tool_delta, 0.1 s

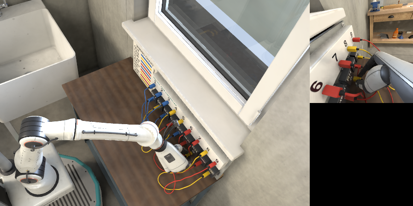R 228 1172 490, 47 77 43, 46 21 -87, 1, tips 22 50 177, 23 82 178, 9 64 89, -14 61 79, -31 59 72. Base. Camera 1248, 5 83 55, 100 -7 0

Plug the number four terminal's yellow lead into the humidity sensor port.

R502499503500500500499t500512496i502488496m500500500r499500500l501500500 B500500500
